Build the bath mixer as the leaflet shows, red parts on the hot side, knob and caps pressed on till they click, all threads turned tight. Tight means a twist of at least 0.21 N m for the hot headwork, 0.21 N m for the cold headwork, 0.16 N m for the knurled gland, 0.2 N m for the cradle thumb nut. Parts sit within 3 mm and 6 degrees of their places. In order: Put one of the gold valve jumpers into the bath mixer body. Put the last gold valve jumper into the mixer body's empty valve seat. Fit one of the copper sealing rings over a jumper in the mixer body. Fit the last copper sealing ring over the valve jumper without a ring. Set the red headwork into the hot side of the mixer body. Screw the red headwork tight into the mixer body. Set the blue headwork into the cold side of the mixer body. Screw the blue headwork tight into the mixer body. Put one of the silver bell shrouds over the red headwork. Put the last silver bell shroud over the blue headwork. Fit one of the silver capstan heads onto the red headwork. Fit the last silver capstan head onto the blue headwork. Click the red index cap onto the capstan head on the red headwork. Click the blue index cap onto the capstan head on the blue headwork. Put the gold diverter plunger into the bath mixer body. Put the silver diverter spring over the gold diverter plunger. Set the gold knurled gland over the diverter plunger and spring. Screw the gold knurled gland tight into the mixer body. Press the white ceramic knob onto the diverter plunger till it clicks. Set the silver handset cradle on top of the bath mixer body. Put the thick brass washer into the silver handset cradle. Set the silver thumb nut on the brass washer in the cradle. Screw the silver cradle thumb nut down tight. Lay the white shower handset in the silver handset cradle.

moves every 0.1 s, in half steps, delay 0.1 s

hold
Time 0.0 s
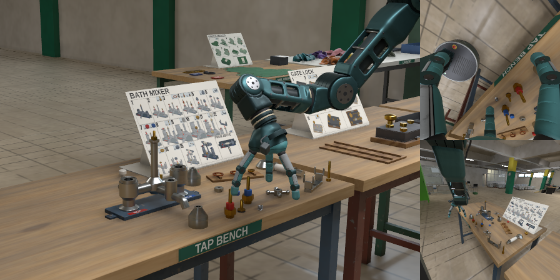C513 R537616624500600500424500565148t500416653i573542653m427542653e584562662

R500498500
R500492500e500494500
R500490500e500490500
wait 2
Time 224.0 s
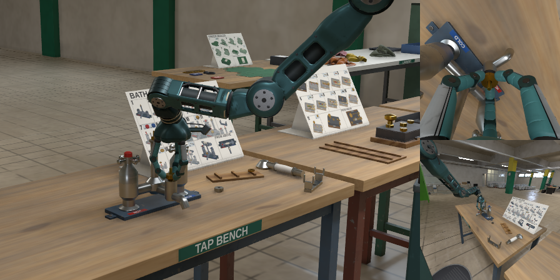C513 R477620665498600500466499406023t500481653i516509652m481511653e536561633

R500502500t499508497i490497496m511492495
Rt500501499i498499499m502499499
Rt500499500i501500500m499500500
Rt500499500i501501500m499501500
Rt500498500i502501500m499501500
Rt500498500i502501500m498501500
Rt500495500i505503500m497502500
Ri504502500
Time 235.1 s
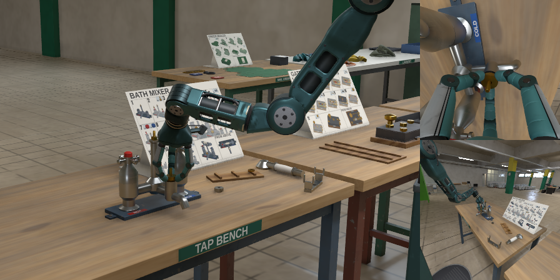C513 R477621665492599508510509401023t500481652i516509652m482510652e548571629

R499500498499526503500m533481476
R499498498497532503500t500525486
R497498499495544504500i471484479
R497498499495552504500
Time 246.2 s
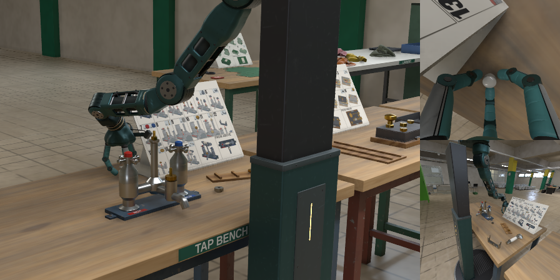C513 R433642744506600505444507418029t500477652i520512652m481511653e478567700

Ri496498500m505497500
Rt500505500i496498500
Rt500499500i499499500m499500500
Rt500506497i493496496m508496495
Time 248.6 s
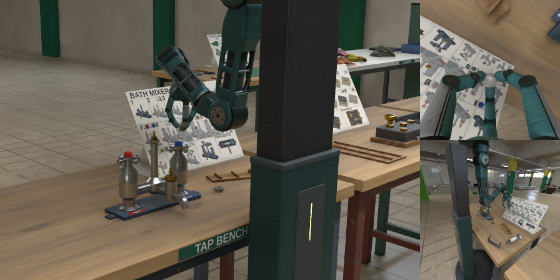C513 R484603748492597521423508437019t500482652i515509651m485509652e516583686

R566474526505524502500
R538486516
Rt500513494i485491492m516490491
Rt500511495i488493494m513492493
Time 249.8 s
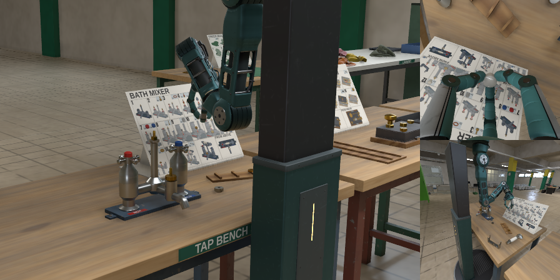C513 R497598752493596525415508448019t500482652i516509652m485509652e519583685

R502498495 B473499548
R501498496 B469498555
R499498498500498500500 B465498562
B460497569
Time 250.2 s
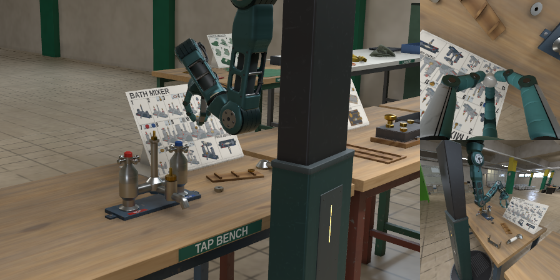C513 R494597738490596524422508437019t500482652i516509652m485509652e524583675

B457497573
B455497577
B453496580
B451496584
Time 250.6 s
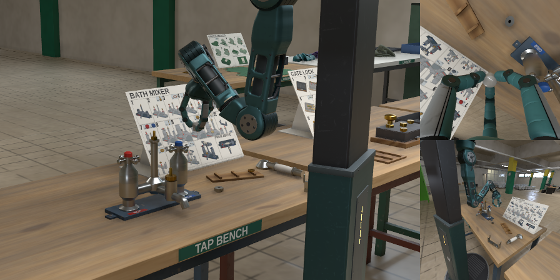C513 R493597716485596522438508422019t500482652i516509652m485509652e535583661

B451496583
B451496582
B452496582
B453496579
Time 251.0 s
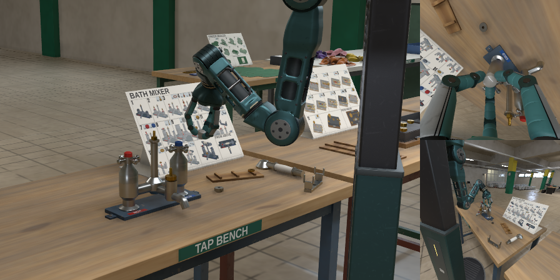C513 R498597690480596517459508409019t500482652i516509652m485509652e552583647

B456497575
B459497570
B462497565
B466498558
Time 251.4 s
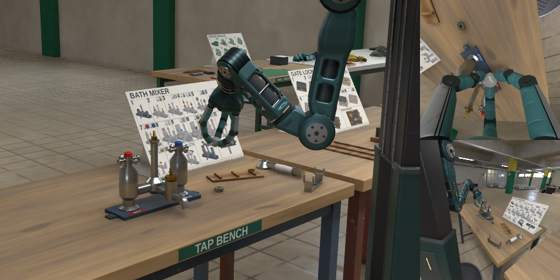C513 R508597669477596513480508402019t500482652i516509652m485509652e570583639

B470498549
B475498542
B480499533
R498502501 B486499522
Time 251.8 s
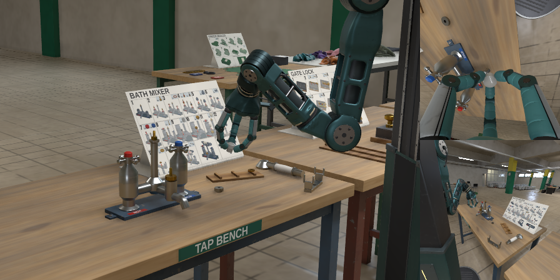C513 R517597655475596509496508400019t500482652i516509652m485509652e583583636

R496502501 B492499514
R497502503
hold
hold
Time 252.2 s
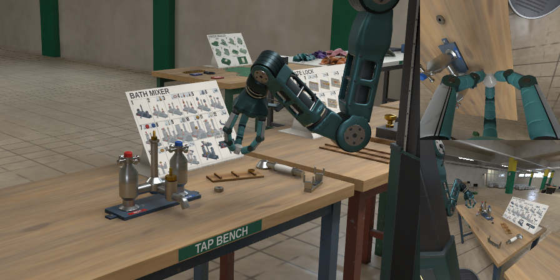C513 R521597653474596508500508400019t500482652i516509652m485509652e588583635

hold
hold
R502498499m513491493
Rm513491493
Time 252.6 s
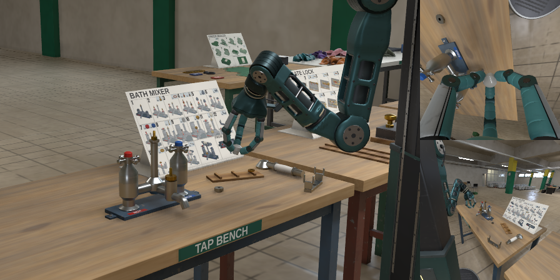C513 R520597652475596507500508400019t500482652i516509652m485509652e588583635

Rm513491493
Rm513491493
Rm513491493
Rm513491493 B500500500
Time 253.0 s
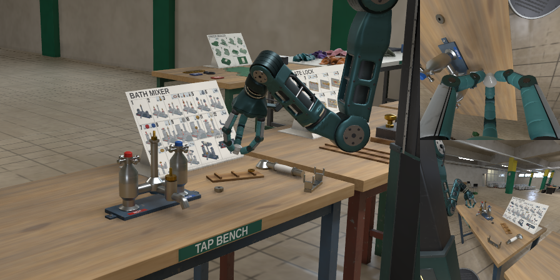C513 R520597652475596507500508400019t500482652i516509652m485509652e588583635

R483504506499500498500m513491493
R457510511498498494500m513491493
R428518519498498488500m513491493
R407524526497498486500i487492493m513491493
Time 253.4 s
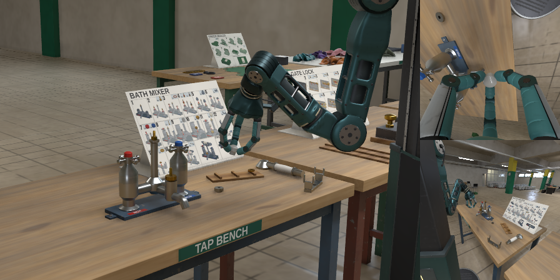C513 R517598653476597507501507400019t500482652i516509652m485509652e584582635

R396526530497498484500t500513494i484491491m515490491
R394524531497496484500t500514493i482489490m517489490
R396522530497496484500t500515493i481489489m518488489
R398524529495496485500m518488489
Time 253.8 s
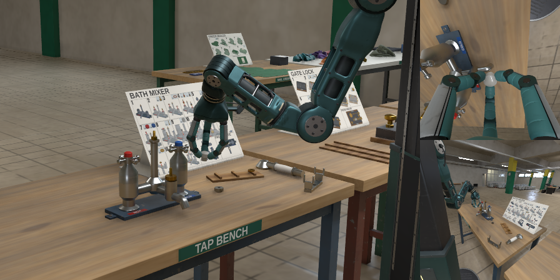C513 R496604659488599504504504400019t500482652i516509652m485508652e563576637

R412524527495498487500m518488489
R431522520496498489500m518488489
R460514512497498492500m518488489
R485504505m518488489
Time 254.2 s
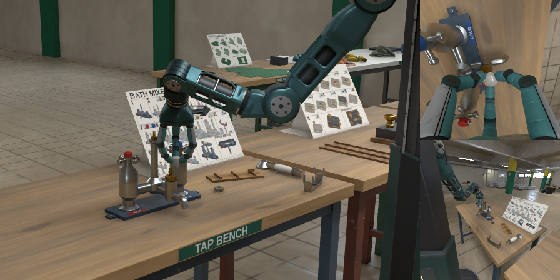C513 R478609664499600500506500400018t500483652i516509652m486508652e544565641

R500500500t500514493i482489489m517489490
Rt500510496i487492493m512492494
Rm512492494
Rm512492494
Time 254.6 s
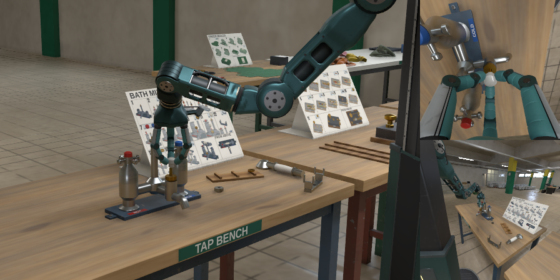C513 R476609665501600500506500400019t500483652i516509652m485508652e542563641

Rt500510495m512492493
R497502499
hold
hold
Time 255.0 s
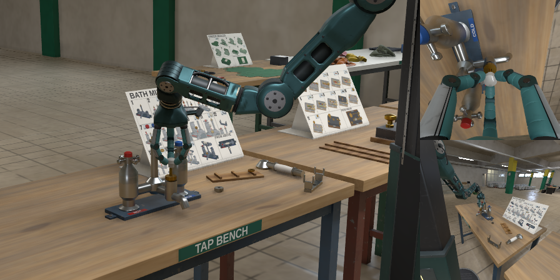C513 R476610665500600500506500400019t500482652i516509652m485508652e542563641

R502496499505500502500
R502494499508500506500
R501500497506500506500
R500506500
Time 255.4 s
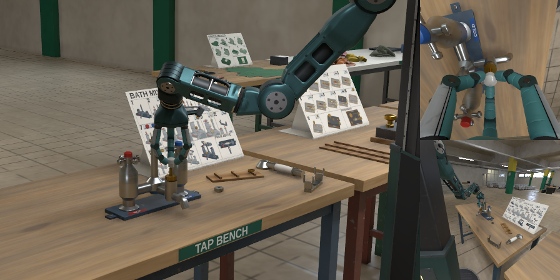C513 R476609665499600503506503400019t500482652i516509652m485508652e543564640

R500510500
R501508502
R500506500
R500502500
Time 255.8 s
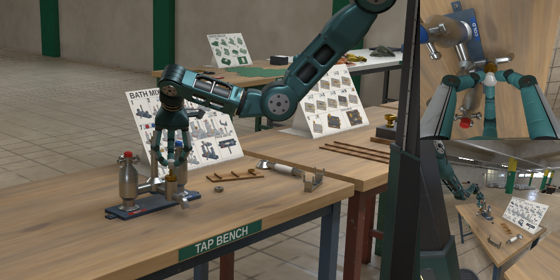C513 R476611665497600504506504400019t500482652i516509652m485508652e544565640

hold
hold
hold
hold
R503498501
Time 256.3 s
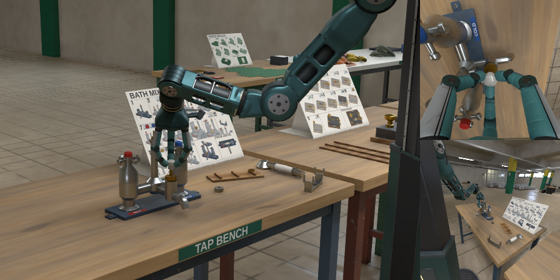C513 R476611665497600504506504400019t500482652i516509652m485508652e544565640

hold
hold
hold
R500508500
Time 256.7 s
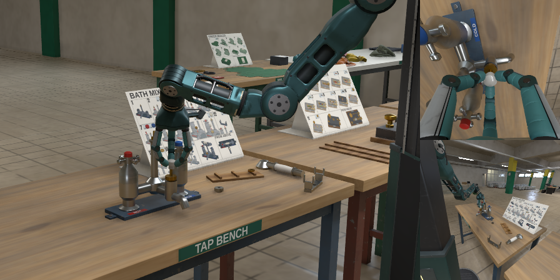C513 R477611665497600504506504400019t500482652i516509652m485508652e544565640

R500514500
R500518500
R500518500
R502518499t500512495i485491492m514491492
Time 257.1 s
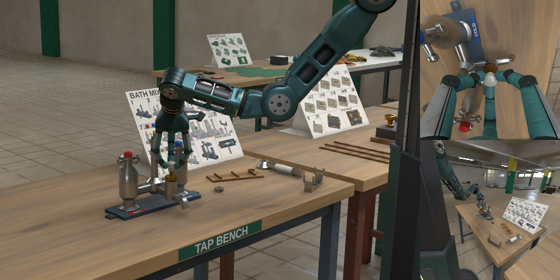C513 R476612665497600504506504400019t500482652i516509651m485508652e544565640

Rt500513494i483490490m516490491
Rt500515493i481489489m518489490
Rm518489490
Rm518489490
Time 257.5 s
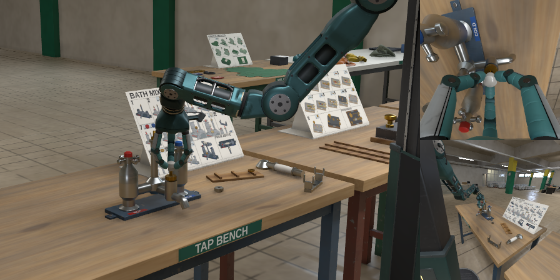C513 R476613665496600504506504400018t500483651i515509651m486508651e544565640

R502508499m518489490
R502500499
R500494500
R500488500
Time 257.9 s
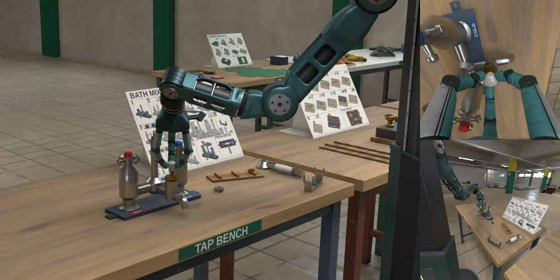C513 R477612665497600504506504400018t500483652i516509651m486508652e544565640

R500488500t500510495i487492493m512492493
Ri487492493m512492493
Ri487492493m512492493
Ri487492493m512492493
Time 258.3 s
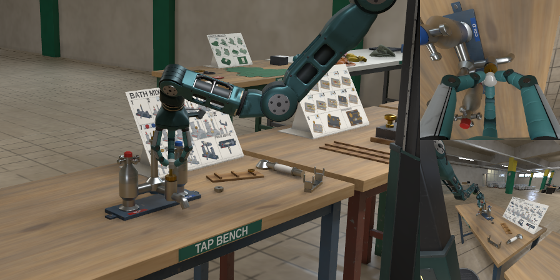C513 R477611665497600504506504400019t500482652i516509651m485508652e544565640

hold
R500506500
R500512500
R500516500
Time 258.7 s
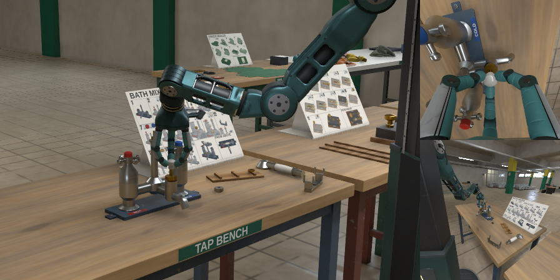C513 R476611665497600504506504400019t500482652i516509651m485508652e544565640

R500516500
R502520499t500511495i486491492m513492493
R502524499t500512494i484490491m515491491
R502524499t500514494i482489490m517489490
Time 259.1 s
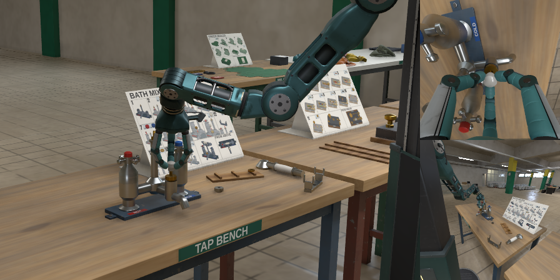C513 R476613665496600504506504400019t500482651i516509651m485508651e544565640

Ri482489490m518489490
Rt500515493m519489489
hold
hold
R504512499
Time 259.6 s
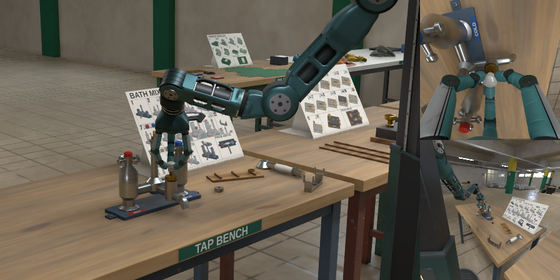C513 R476613665496600504506504400018t500483651i516509651m486508651e544565640

R502504499
R502494499
R500488500
R500488500t500512494i484491491m516491491
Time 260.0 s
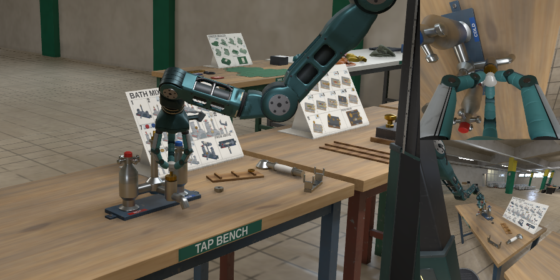C513 R476612665497600504506504400018t500483651i516509651m486508651e544565640

Rt500511495i486492492m514492492
R502490499t500512494i484491491m516491491
Rt500514493i482489489m518490489
Rt500511495i485491492m515492492
Rt500504499i495497498m505497498
Rt500499500i501500500m499500500
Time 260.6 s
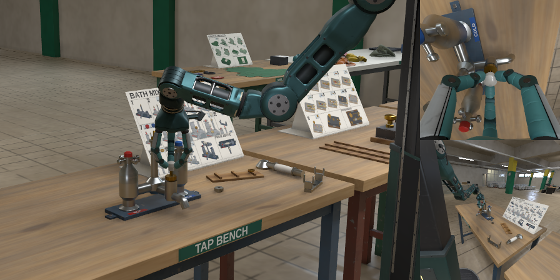C513 R476612665497600504506504400019t500482652i516509652m485508652e544565640

Rt500499500i501501500m499501500
Rt500498499i502501499m498501499
Rt500498499m498501499
Rt500496500i503502500m496503500
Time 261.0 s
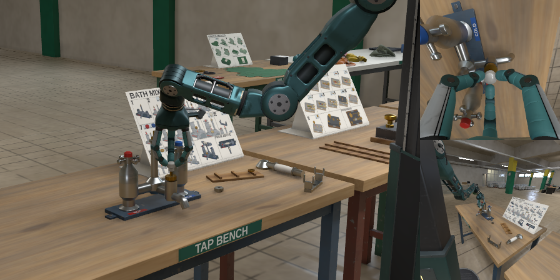C513 R476610665497600504506504400023t500480652i518510651m484509652e544565640

Rt500496501i503502501m495503501
R500502500t500496501
Ri502501501
hold
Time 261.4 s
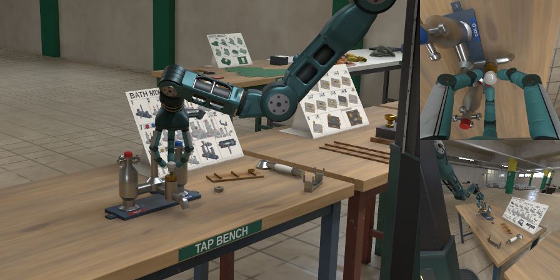C513 R476611665497600504506504400032t500476652i521512652m479512652e544565640

hold
R500498500
R500484500
R501472497
R504470492499498498500
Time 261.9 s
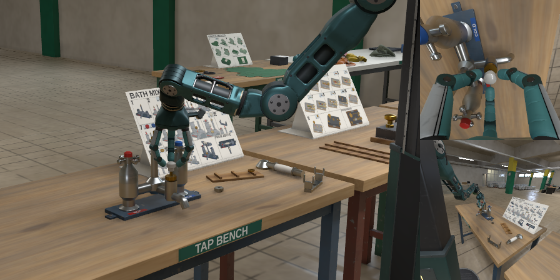C513 R476610665497600504506504400033t500475652i521512652m479512652e544565640

R509476484497496497500
R513484476494494496500
R515492471494494494500
R510498480
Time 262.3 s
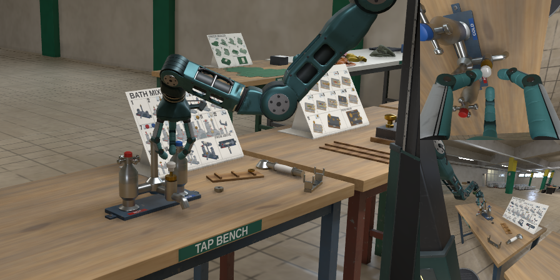C513 R478604662499600502509502400033t500475652i521512652m479512652e544565639

hold
hold
hold
hold
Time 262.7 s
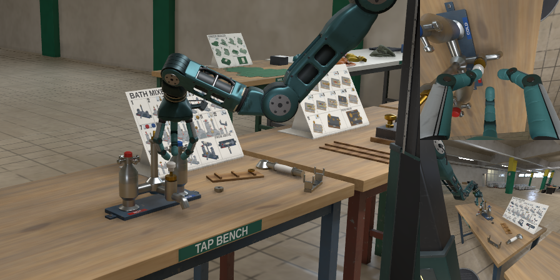C513 R479604659501600500510500401033t500475652i521512652m479512652e544565639

Rt500499500i501501500m499501500
Rt500491503i508505503m492505503
Rt500473505i524514505m476514505
Rt500458504i540523503m460523503
Rt500453498i543525497m457525497
